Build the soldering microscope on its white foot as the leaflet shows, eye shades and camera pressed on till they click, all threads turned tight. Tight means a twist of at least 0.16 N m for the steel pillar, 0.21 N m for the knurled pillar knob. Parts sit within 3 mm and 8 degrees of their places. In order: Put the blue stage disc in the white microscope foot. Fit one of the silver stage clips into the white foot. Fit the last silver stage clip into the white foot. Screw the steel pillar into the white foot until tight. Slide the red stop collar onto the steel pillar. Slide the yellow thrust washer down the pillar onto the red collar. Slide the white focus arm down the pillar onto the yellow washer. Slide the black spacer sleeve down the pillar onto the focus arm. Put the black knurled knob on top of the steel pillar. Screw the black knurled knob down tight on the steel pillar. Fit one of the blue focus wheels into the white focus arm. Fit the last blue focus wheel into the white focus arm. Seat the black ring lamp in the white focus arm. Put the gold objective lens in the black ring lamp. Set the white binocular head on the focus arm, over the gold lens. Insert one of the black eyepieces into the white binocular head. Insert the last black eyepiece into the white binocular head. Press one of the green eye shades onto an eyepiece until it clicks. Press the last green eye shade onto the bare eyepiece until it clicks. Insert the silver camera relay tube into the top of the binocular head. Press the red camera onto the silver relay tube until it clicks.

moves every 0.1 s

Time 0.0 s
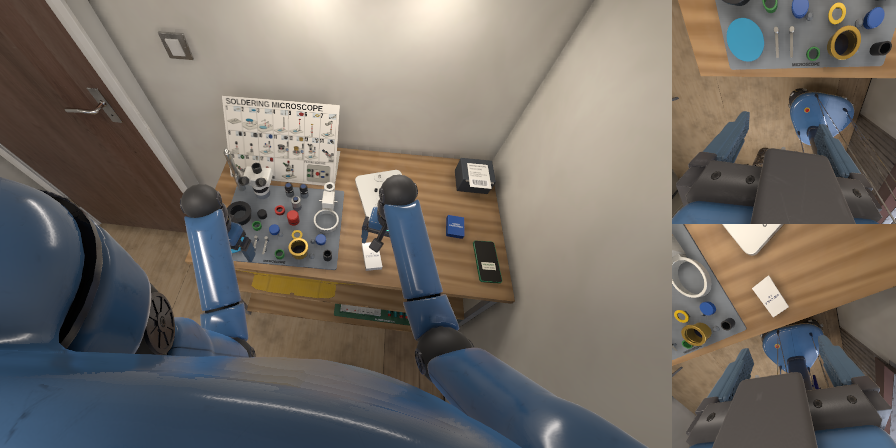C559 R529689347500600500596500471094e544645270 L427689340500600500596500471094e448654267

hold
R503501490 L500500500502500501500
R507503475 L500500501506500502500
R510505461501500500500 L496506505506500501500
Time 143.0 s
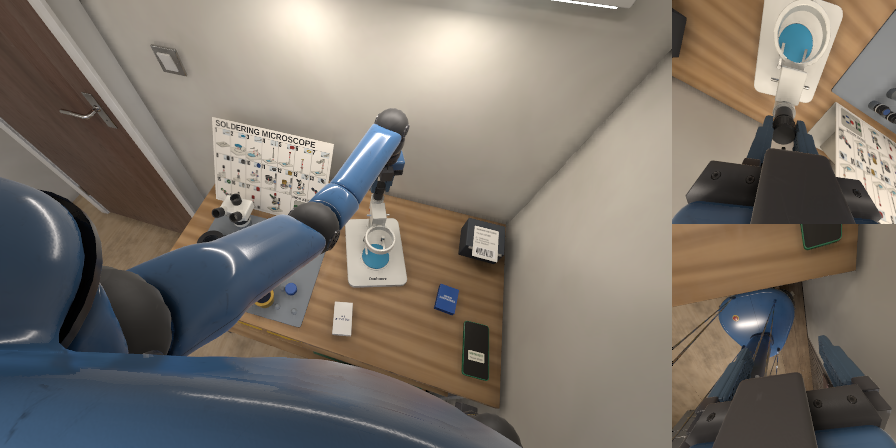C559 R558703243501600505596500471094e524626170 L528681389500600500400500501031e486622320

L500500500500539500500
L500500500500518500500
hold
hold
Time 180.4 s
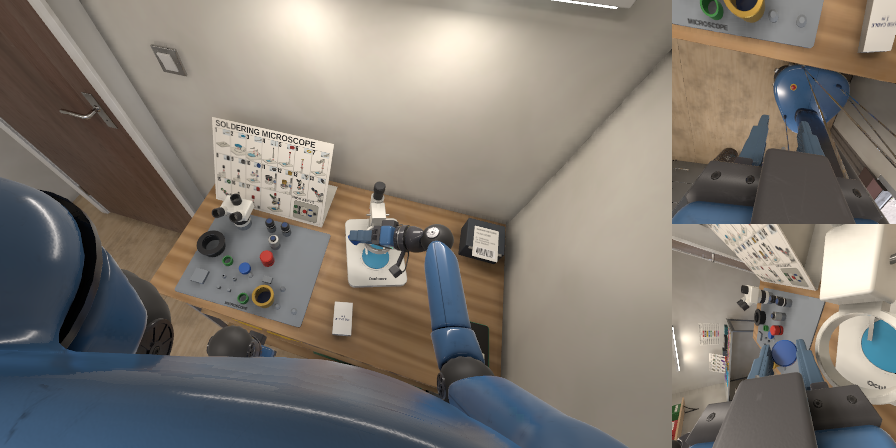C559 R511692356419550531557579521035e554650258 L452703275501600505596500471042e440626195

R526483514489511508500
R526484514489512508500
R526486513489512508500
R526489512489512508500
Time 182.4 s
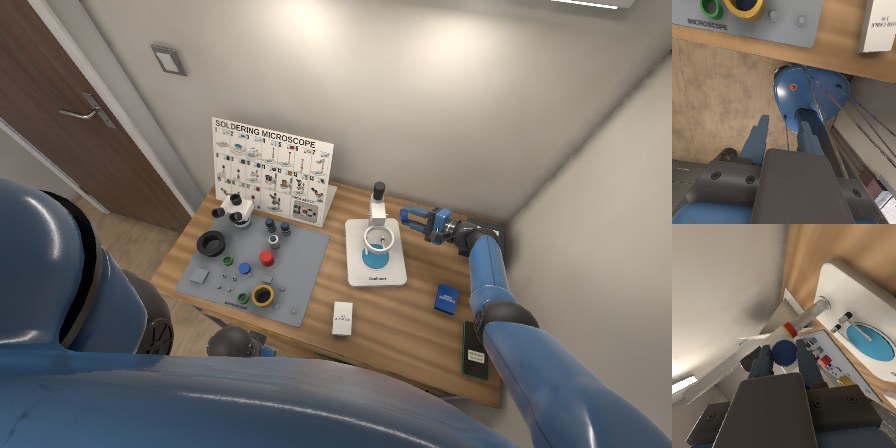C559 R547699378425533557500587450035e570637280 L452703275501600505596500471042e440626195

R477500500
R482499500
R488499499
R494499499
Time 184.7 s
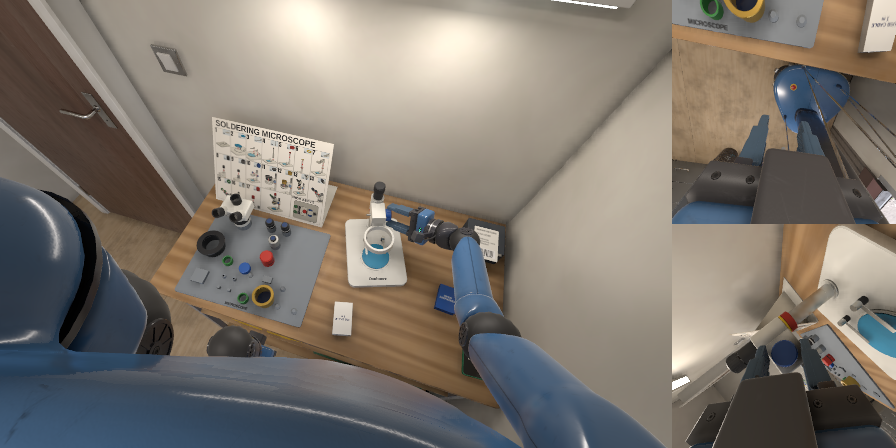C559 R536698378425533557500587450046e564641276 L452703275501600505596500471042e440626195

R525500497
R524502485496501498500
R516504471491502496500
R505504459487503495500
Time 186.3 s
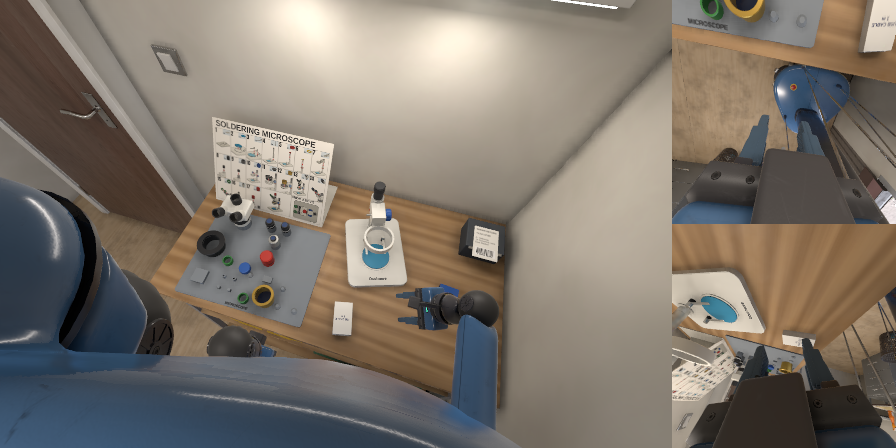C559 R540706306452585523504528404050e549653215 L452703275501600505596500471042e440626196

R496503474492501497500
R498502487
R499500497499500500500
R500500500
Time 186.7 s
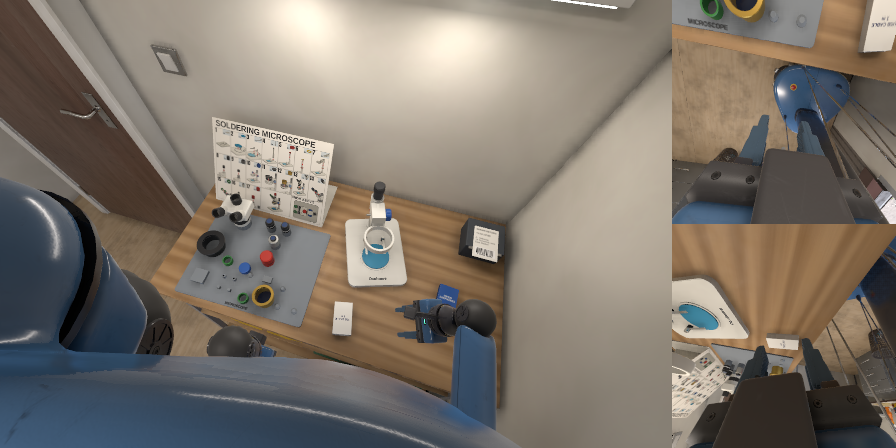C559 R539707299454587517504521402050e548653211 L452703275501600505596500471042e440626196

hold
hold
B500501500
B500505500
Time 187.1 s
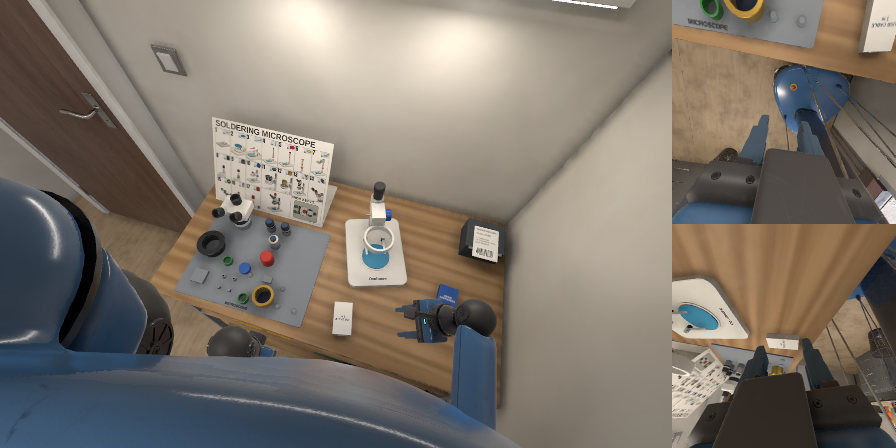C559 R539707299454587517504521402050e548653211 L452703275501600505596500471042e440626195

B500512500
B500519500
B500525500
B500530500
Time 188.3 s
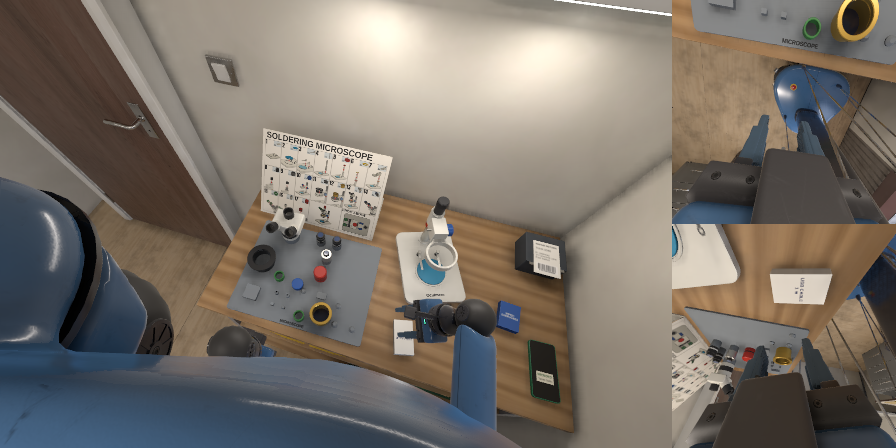C559 R539707299454587517504521402050e549653211 L452703275501600505596500471042e440626196

R500500500 B500553500
B500552500
B500550500
B500547500
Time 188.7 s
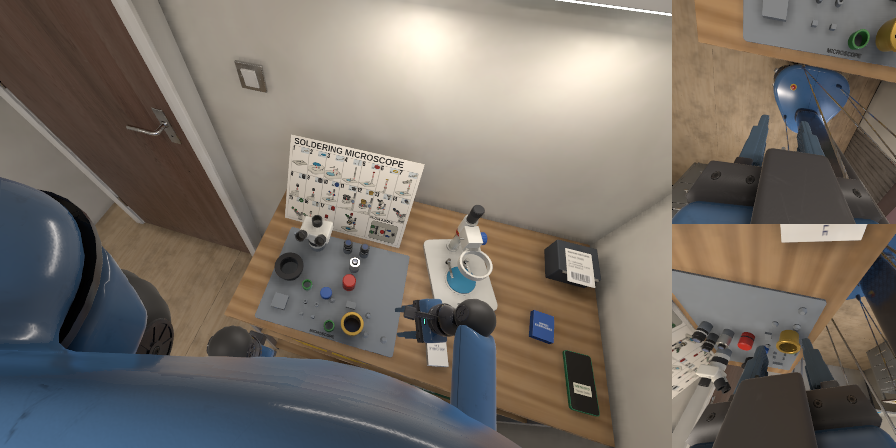C559 R539707299454587517504521402050e548653211 L452703275501600505596500471042e440626195

B500544500
B499540500
B499535500
B500530500
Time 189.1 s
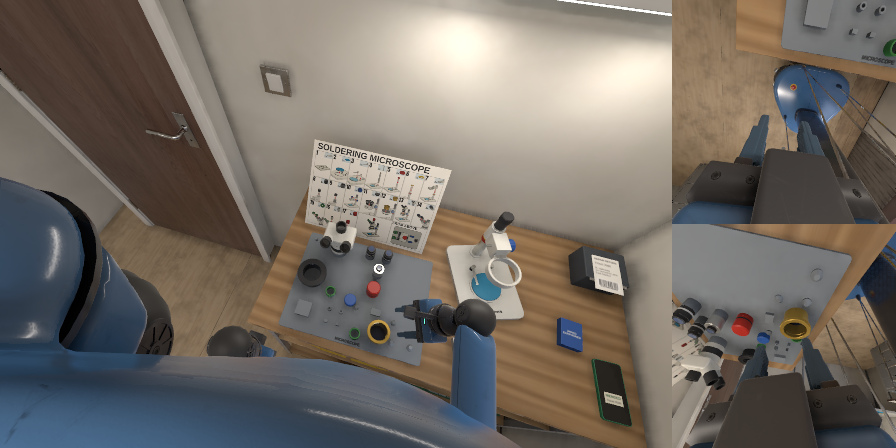C559 R539707299455587517504521402050e549653211 L452703275502600505596500471042e441626195

B500524500
B500518500
B500511500
B500505500
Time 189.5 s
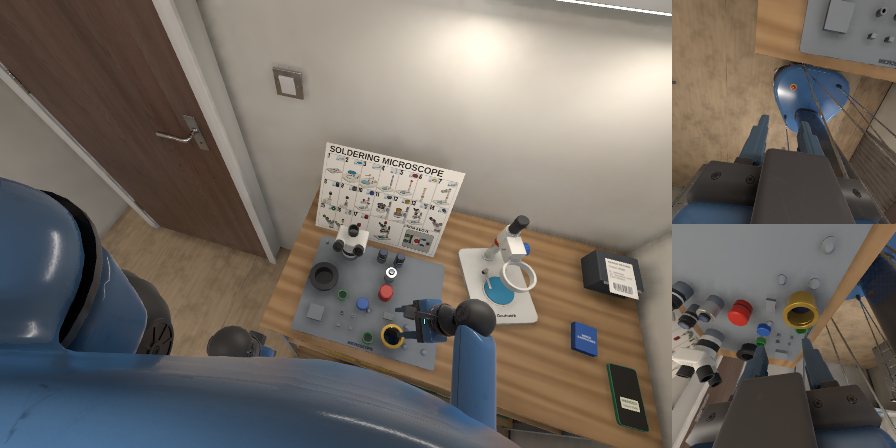C559 R539707299455587517504521402050e549653211 L452703275502600505596500471042e441626195

hold
B500501500
B500502500
B500503500
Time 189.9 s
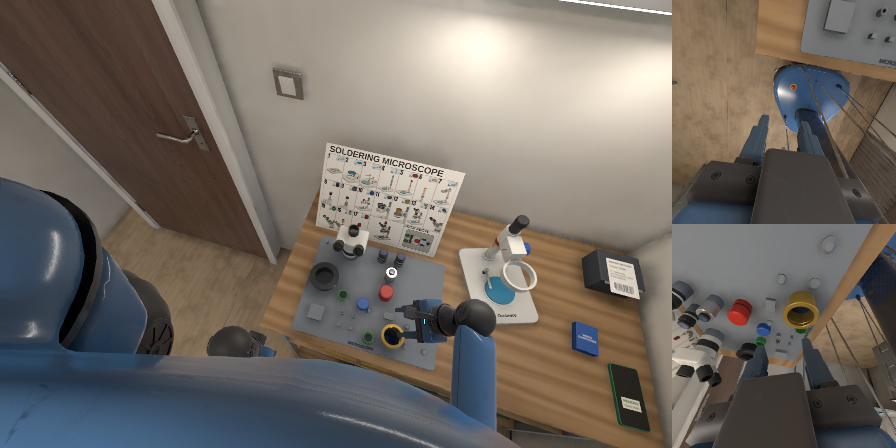C559 R538707299454587517504521402050e547653211 L451703276501600505596500471042e439626196

B500504500
B500505500
B500506500
B500506500
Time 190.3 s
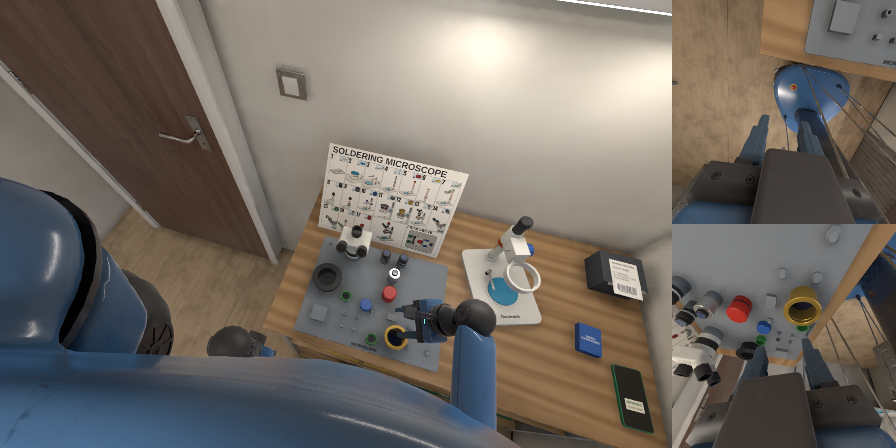C559 R539707299454587517504521402050e549653211 L452703275501600505596500471042e440626195

B500507500
B500507500
B500508500
B500509500
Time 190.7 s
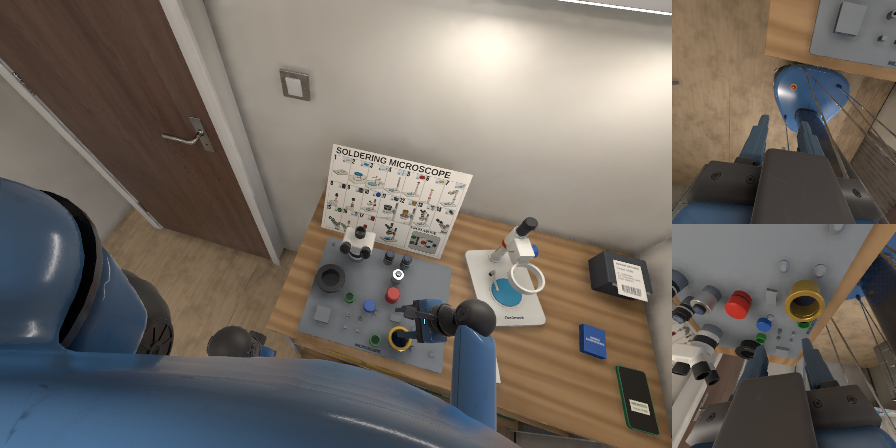C559 R539707299454587517504521402050e548653211 L452703275501600505596500471042e440626196

B500510500
B500509500
B500510500
B500510500
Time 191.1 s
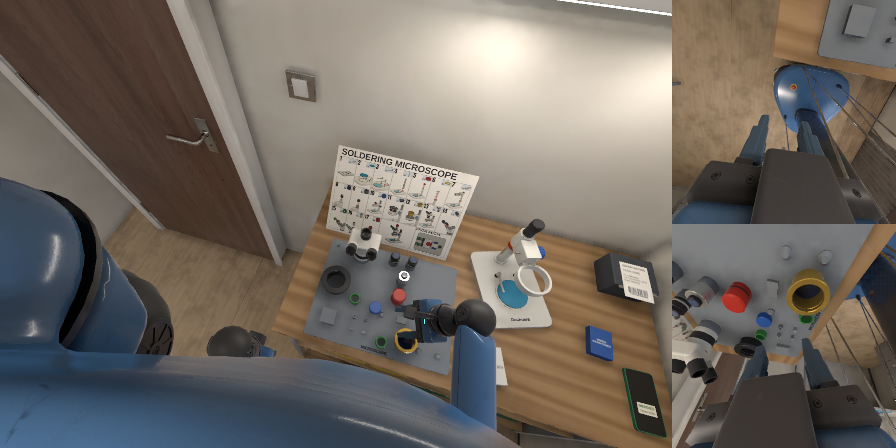C559 R539707299454587517504521402050e548653211 L452703275501600505596500471042e440626195

B500510500
B500510500
B500511500
B500511500
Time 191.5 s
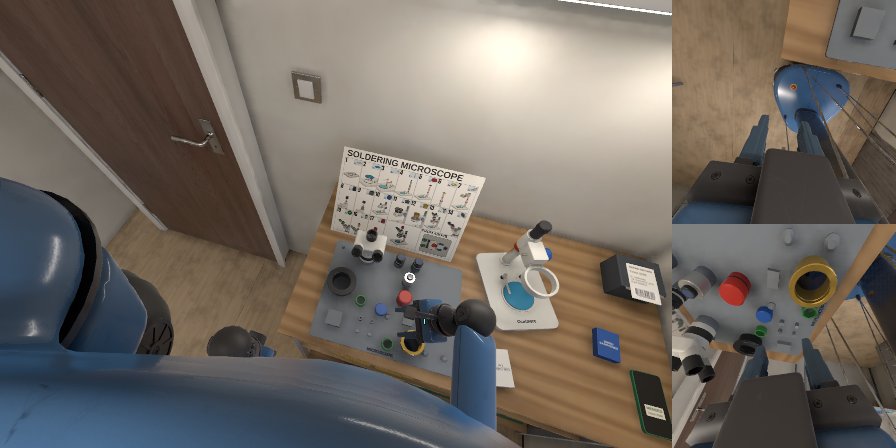C559 R539707299454587517504521402050e548653211 L452703275501600505596500471042e440626196

B500510500
B500510500
B500510500
B500509500
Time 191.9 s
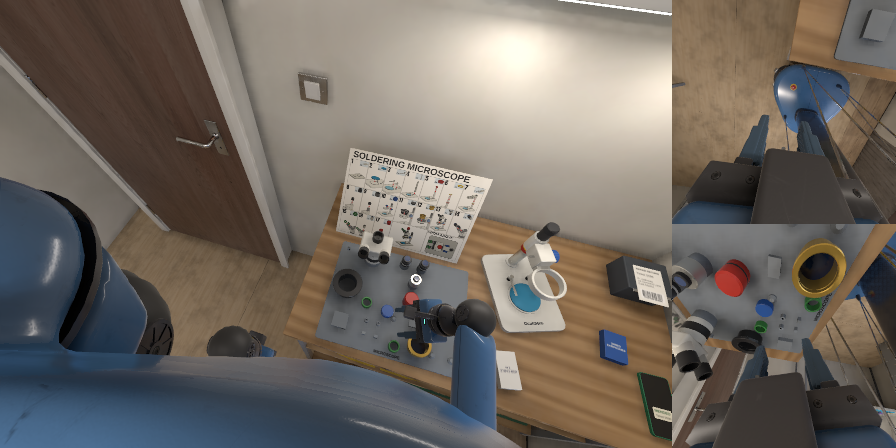C559 R539707299454587517504521402050e548653211 L452703275501600505596500471042e440626196

B500508500
B500508500
B500508500
B500507500
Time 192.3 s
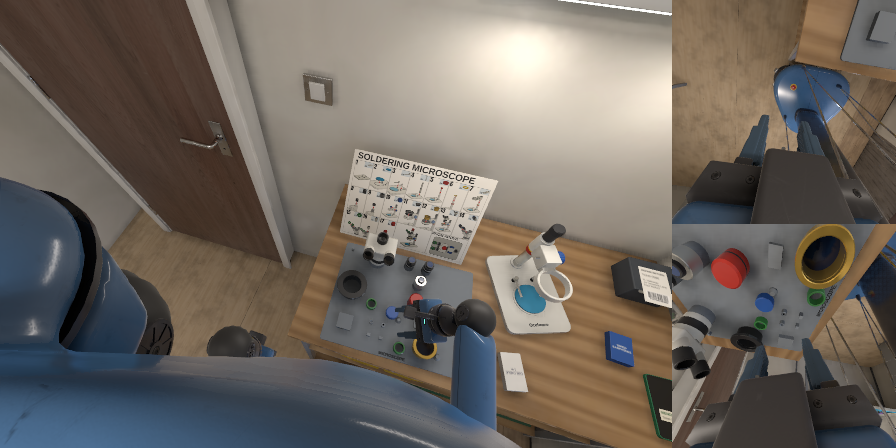C559 R539707299454587517504521402050e548653211 L452703275501600505596500471042e440626195

B500507500
B500506500
B500505500
B500504500
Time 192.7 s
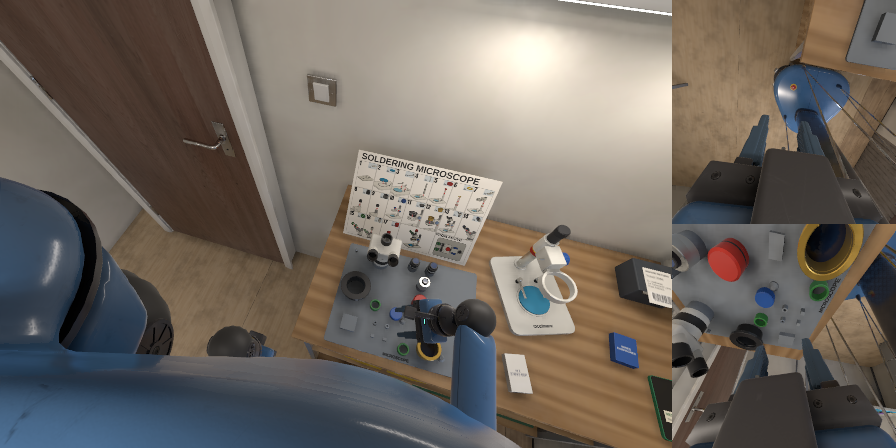C559 R539707299454587517504521402050e549653211 L452703275501600505596500471042e440626195

hold
B500502500
hold
hold
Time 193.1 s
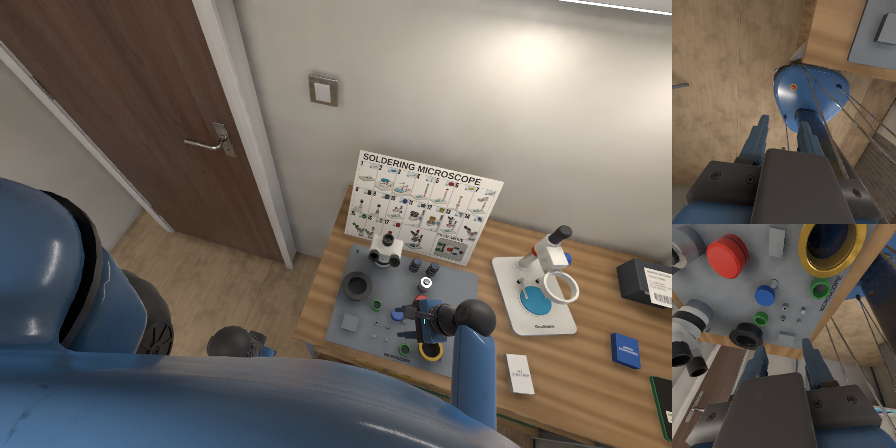C559 R539707299454587517504521402050e548653211 L452703275501600505596500471042e440626196

hold
hold
hold
hold
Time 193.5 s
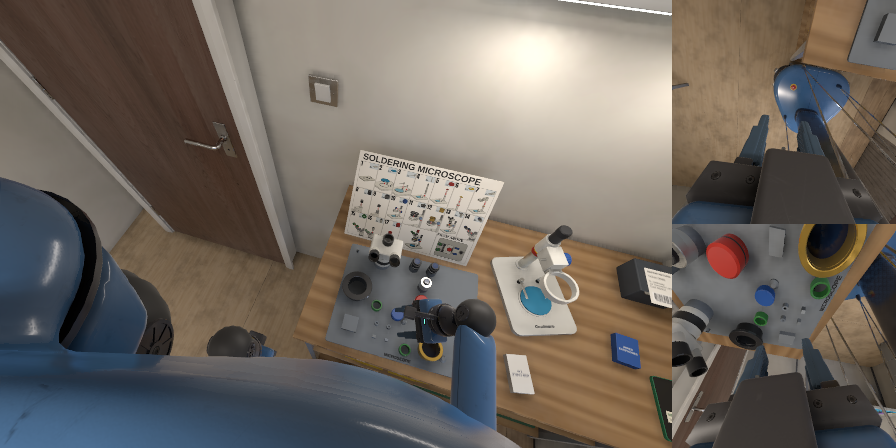C559 R539707299454587517504521402050e548653211 L452703275501600505596500471042e440626196

hold
hold
hold
hold
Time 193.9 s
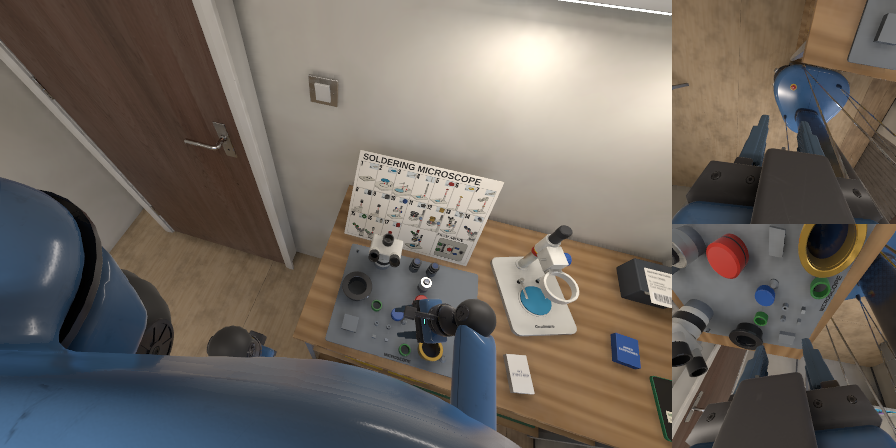C559 R539707299454587517504521402050e548653211 L452703275501600505596500471042e440626195

hold
hold
hold
hold
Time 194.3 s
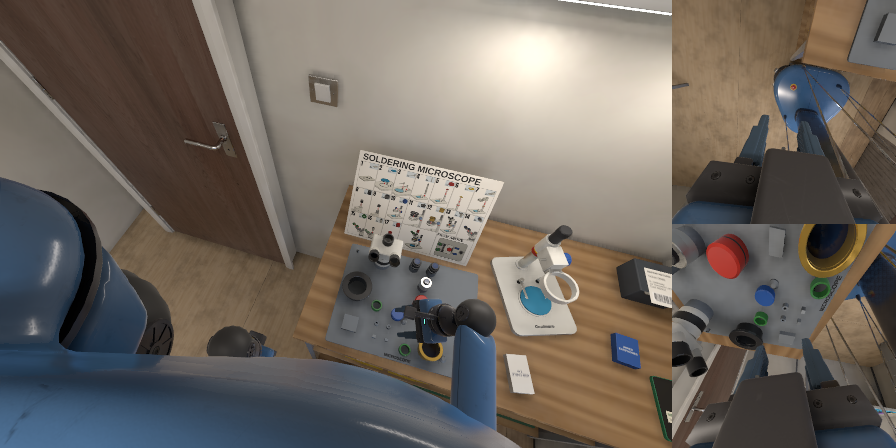C559 R539707299454587517504521402050e548653211 L452703275501600505596500471042e440626196

hold
hold
hold
hold
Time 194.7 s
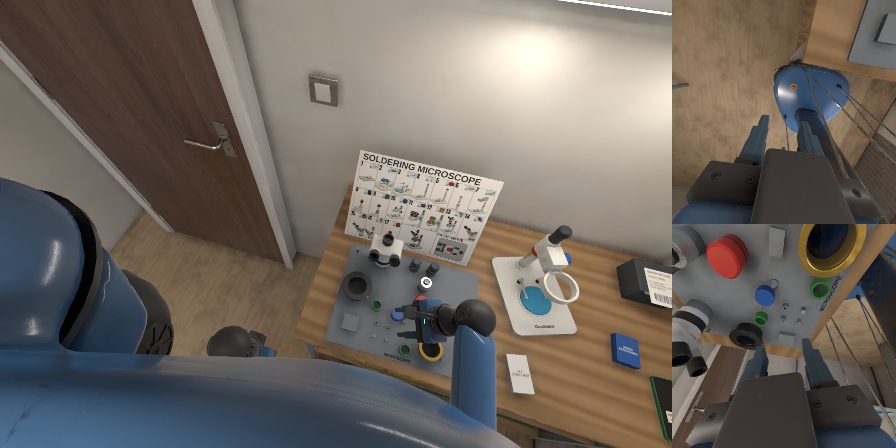C559 R539707299454587517504521402050e548653211 L452703275501600505596500471042e440626195

R502510507497496498500
R504522514493493496500
R505528520490490495500
R506531522489489494500
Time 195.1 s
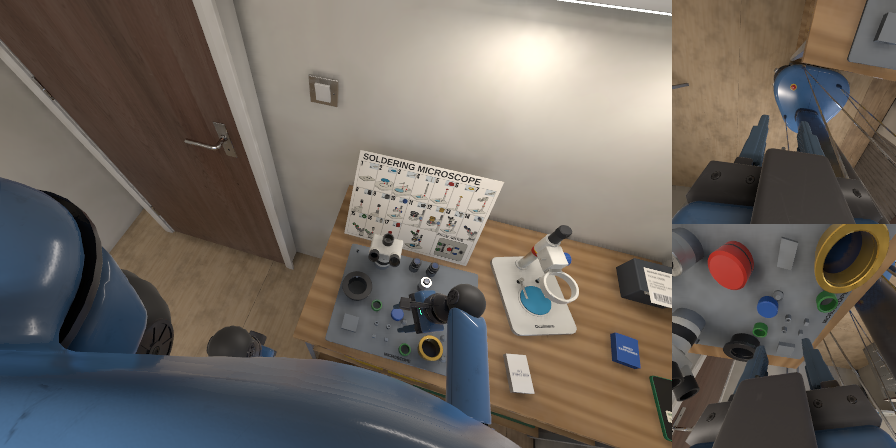C559 R540715305458590504514511402050e551654224 L452703276501600505596500471042e440626196

R506532519491491495500
R505529513494493496500
R502516506497496497500
R500504501
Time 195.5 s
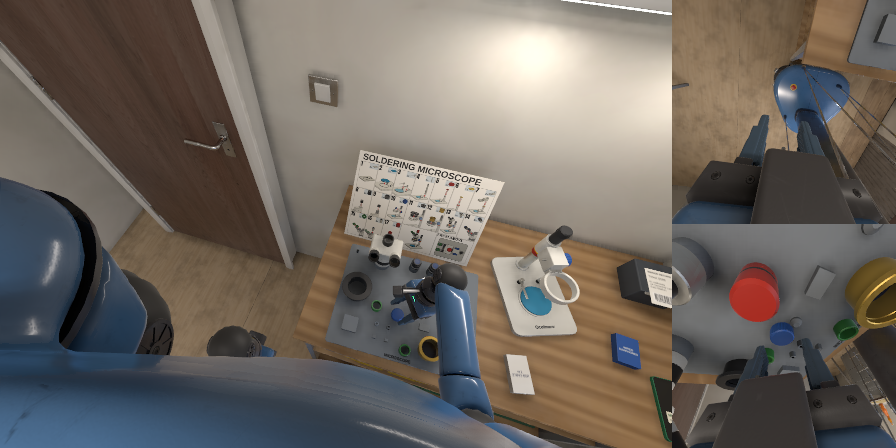C559 R542727310464593490526500403050e553654238 L452703275501600505596500471042e440626195

hold
hold
hold
R501507502
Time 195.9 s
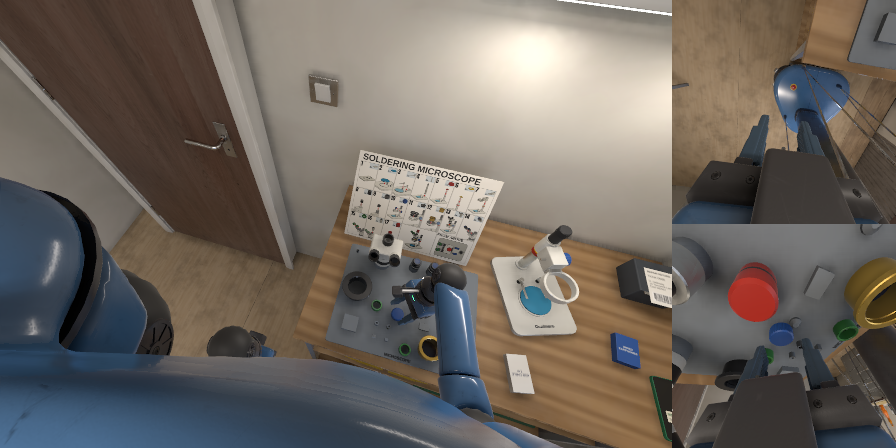C559 R542727311464593491525500403050e554654239 L452703276501600505596500471042e440626196

R501514503
R500515502
R500512500
R500507499
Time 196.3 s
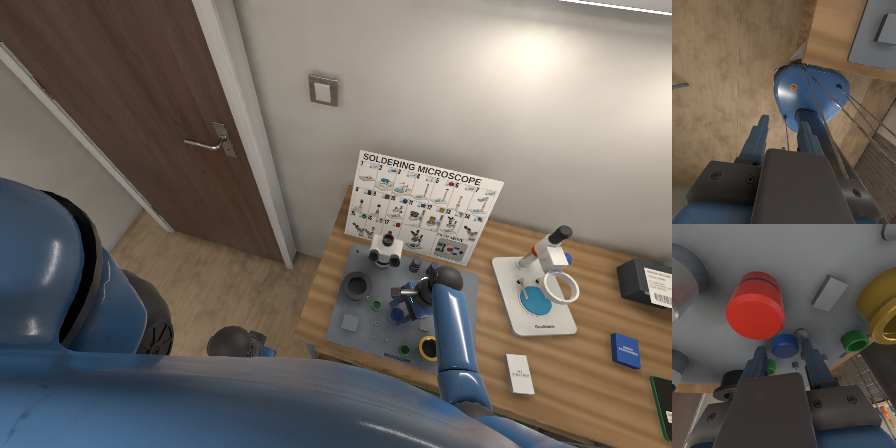C559 R542732311464593490525500403050e554654241 L452703275501600505596500471042e440626195

R500504499500501500476
hold
hold
hold
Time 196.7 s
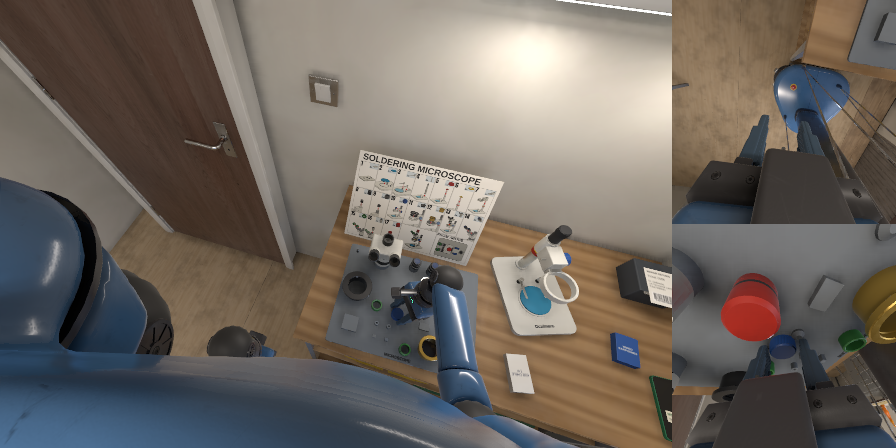C559 R542733311464593489525498403036e554654242 L452703276501600505596500471042e440626196

hold
hold
hold
hold
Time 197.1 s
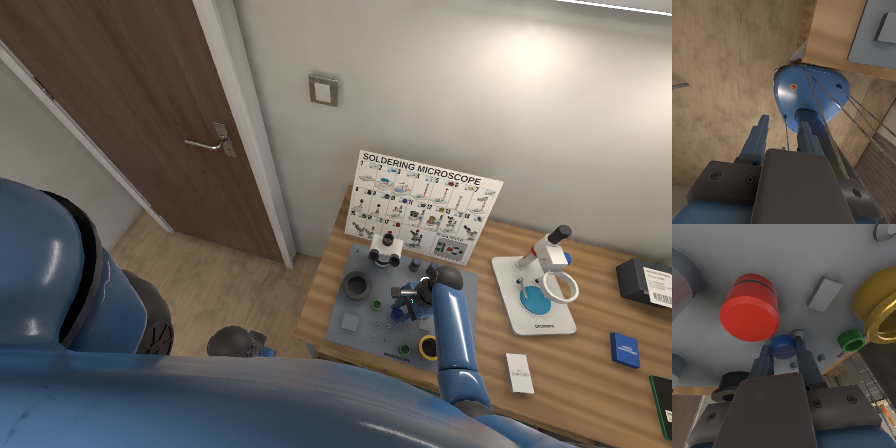C559 R542732311464593489525498403035e554654242 L452703276501600505596500471042e440626196

hold
hold
hold
R501490504502500500500
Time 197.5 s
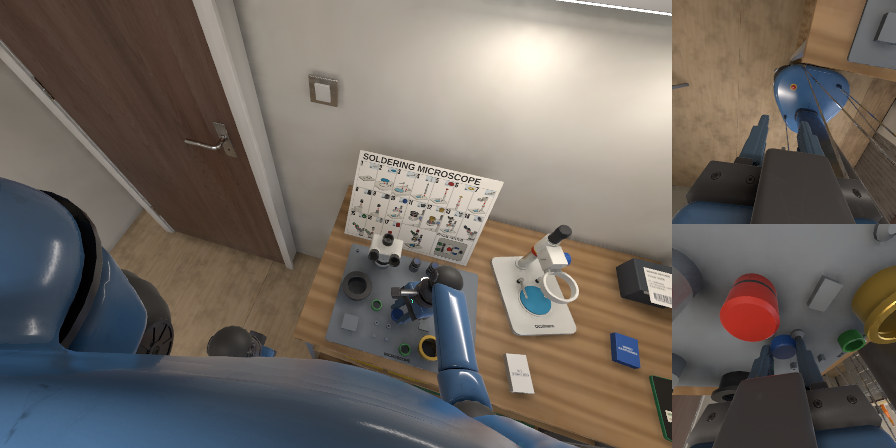C559 R542732311464593489525498403035e554654242 L452703276501600505596500471042e440626196

R505476505502500497500
R516471506500500491500
R527473509500500486500
R533477511500500483500
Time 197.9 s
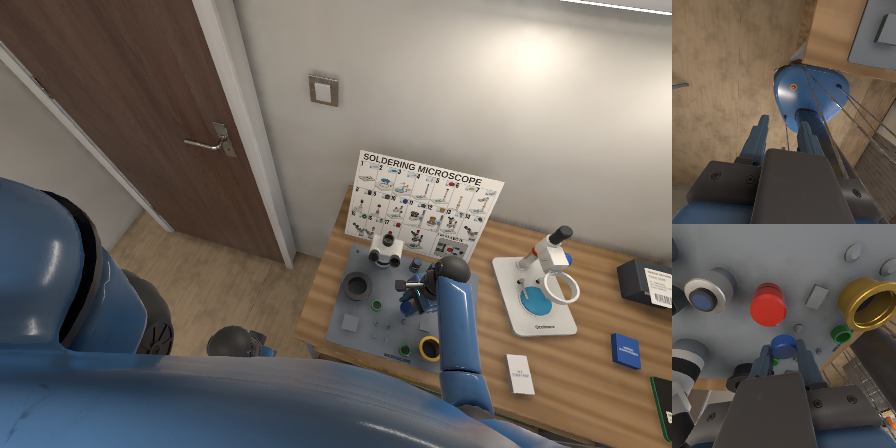C559 R549721314476597491525497403035e554654240 L452703275501600505596500471042e440626195

R534480511499500482500
R533481512499500482500
R533483512499500482500
R534485512499500482500
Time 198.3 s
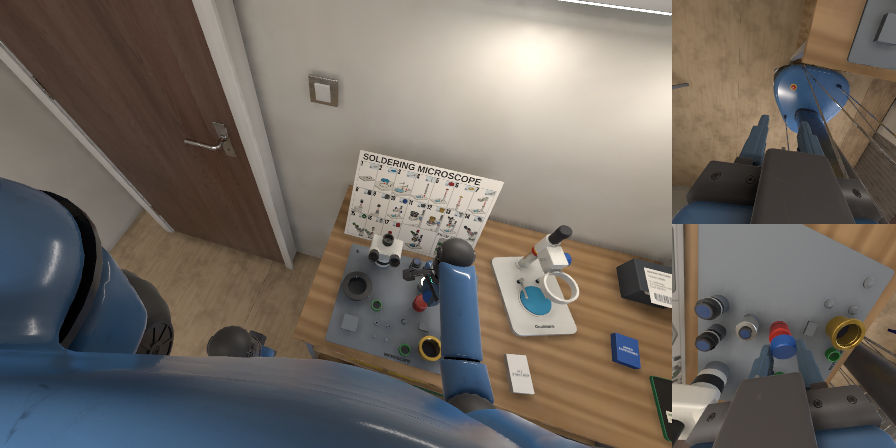C559 R564713319503600491523490403035e554653245 L452703275501600505596500471042e440626195

R533486512500500483500
R533488512500500482500
R533489511499500482500
R533490511499500482500
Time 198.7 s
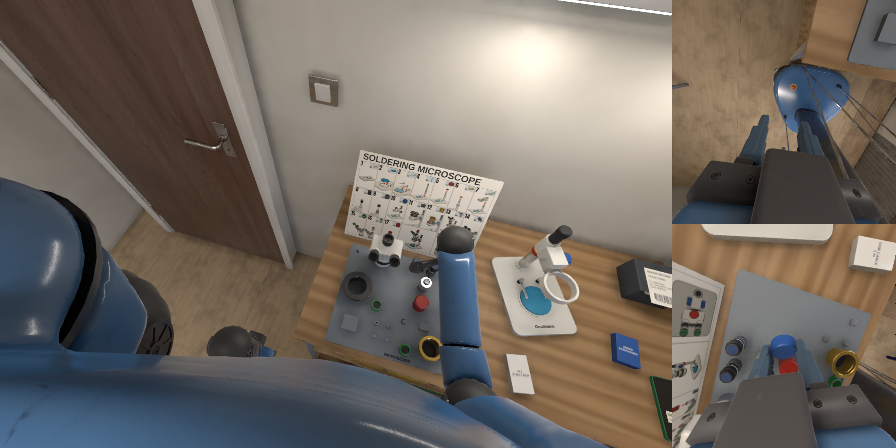C559 R579707324529595490519484403035e554652251 L452703275501600505596500471042e440626196

R534491511500500482500
R533490512500500482500
R532490512500500482500
R533489512500500482500
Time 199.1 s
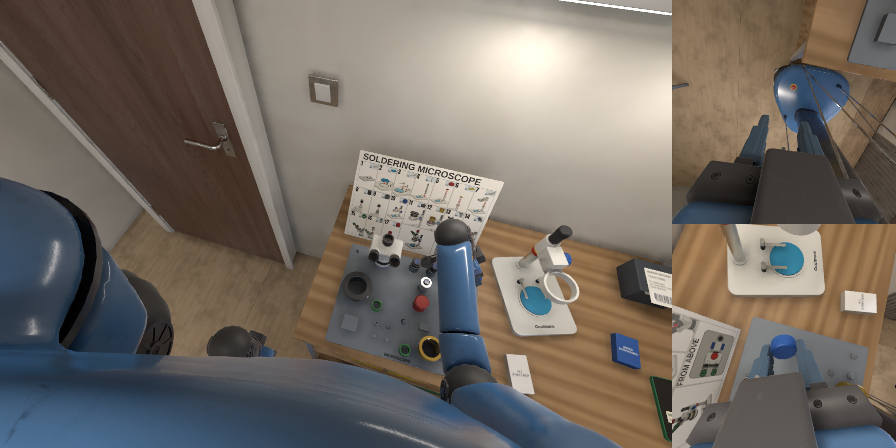C559 R594703330553584490514479403035e555651256 L452703275501600505596500471042e440626195

R533489511500500482500
R532489511500500483500
R532490511499500483500
R531489512499500482500
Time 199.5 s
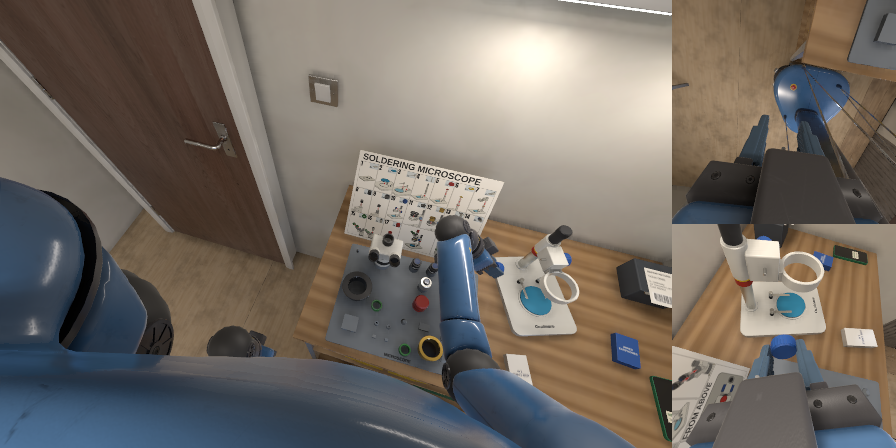C559 R608698335573567489507476403035e556648263 L452703275501600505596500471042e440626196

R531489512500499482500
R531489512500499483500
R531489511500500483500
R531490509500500486500
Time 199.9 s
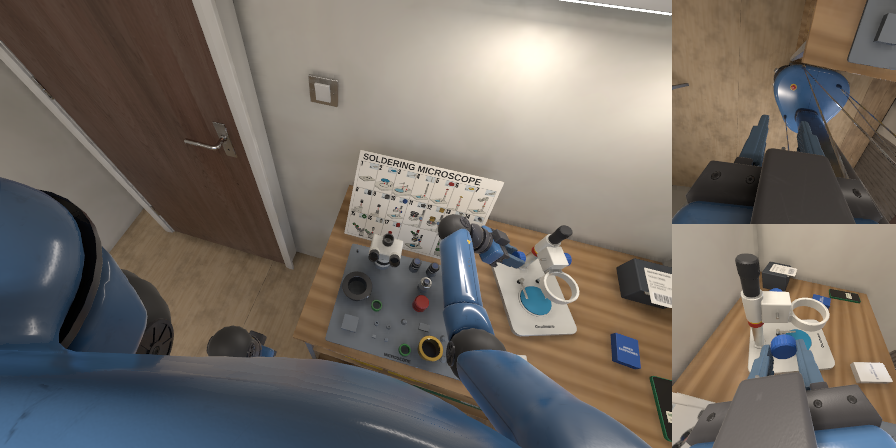C559 R622693340589545489501475403035e559645271 L452703275501600505596500471042e440626195

R529493506500500490500
R518497503500500495500
R506499501
hold
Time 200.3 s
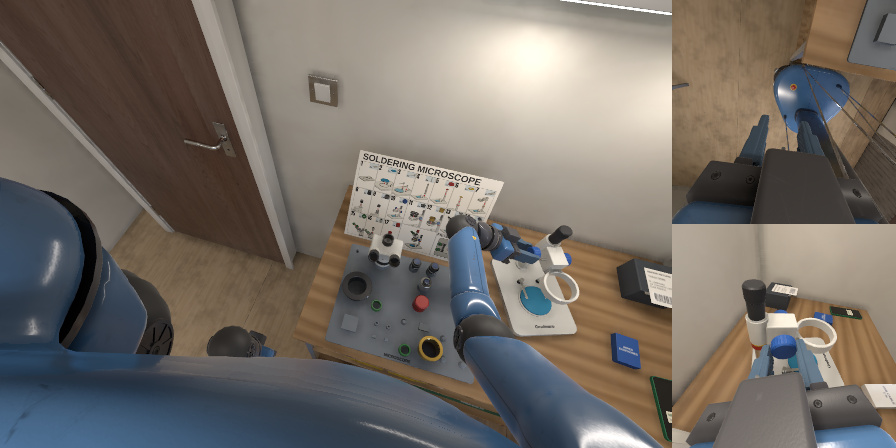C559 R630691342592536489498474403035e561642275 L452703275501600505596500471042e440626195

hold
hold
hold
hold
